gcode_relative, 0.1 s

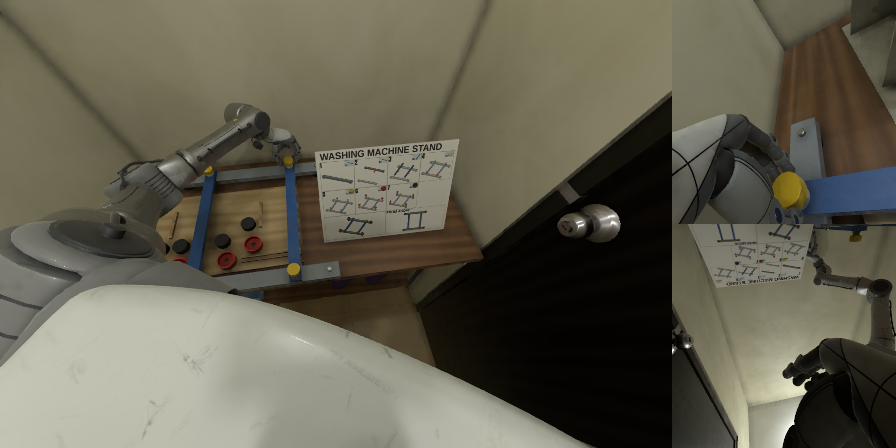R 81 -290 192, 45 -35 82, 52 85 9, 104, tips 9 -10 133, 25 112 135, 7 113 135, -11 113 131. L 675 452 83, -2 1 -100, -81 58 2, 34, tips 15 -26 134, 26 -76 135, 7 -76 136, -10 -44 64. Base. Camera 116 27 719, 49 20 -85, 38 -93 0

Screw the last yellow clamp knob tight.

T1 G91 G1 X-0.4 Y0.0 Z0.0
T2 G91 G1 X-0.9 Y-0.6 Z0.2 A0.1 B0.4 C11.6 S39.7
